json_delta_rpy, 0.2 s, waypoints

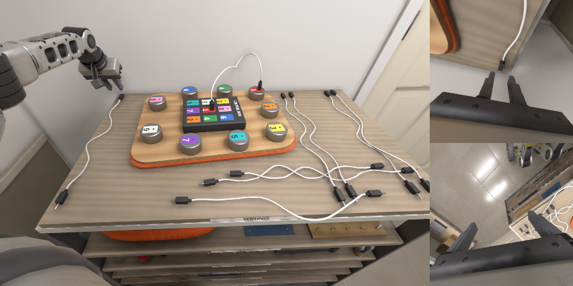R 343 -381 292, 0 0 -100, 0 100 0, 110. L 551 655 77, 41 23 -88, -49 87 0, 29. Base. Head 26 43. Camera 114 36 423, 65 32 -69, 44 -90 0

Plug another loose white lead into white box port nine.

{"right": {"position": {"x": -0.9, "y": 0.3, "z": -0.4}}, "left": {"position": {"x": 5.5, "y": 3.6, "z": -28.9}, "rotation": {"roll": 8.0, "pitch": -14.4, "yaw": -1.7}, "grip": 0.22}, "base": {"forward": -0.1, "left": 0.0, "turn_left": 0.0}, "head": {"pan": -0.4, "tilt": 0.0}}
